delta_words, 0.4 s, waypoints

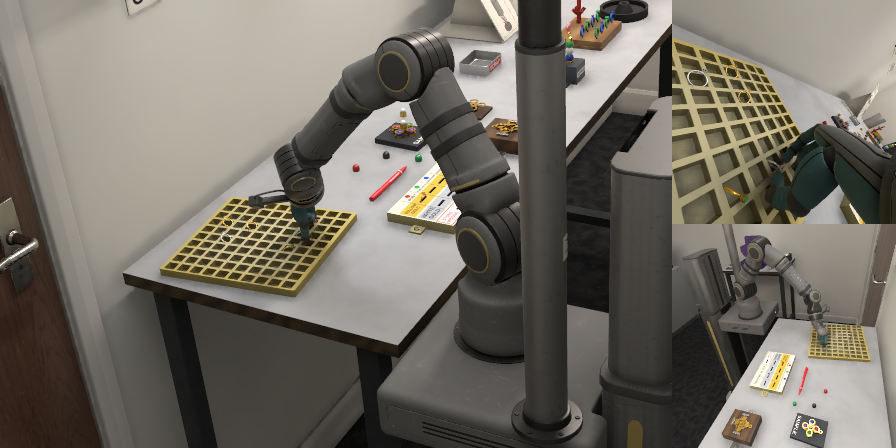R -157 980 1672, 0 100 0, 3 0 100, 8, tips 14 25 91, 15 54 91, 6 37 62. Base. Camera 1844, -5 50 86, 99 11 0

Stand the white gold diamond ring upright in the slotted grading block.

R left 1 tipaway 0 close 8t500505500i501490501m500500500 B500500500
